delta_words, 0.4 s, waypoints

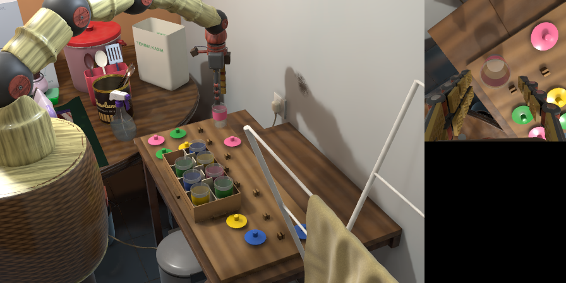R -25 927 1689, -1 100 0, -13 0 -99, 69. Base. Camera 1085, -3 56 83, 100 5 0

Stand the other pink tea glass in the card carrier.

R down 45 tipaway 0 B500500500
